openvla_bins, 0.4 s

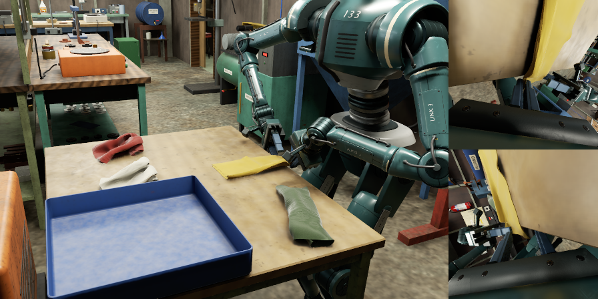R 180 18 1358, 16 71 -68, -9 70 71, 46. L 216 42 1270, -21 44 87, -34 -87 35, 4. Base. Camera 518, 2 -93 -37

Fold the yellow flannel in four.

130 131 122 128 128 128 106 128 128 128 128 128 128 13 128 128 128
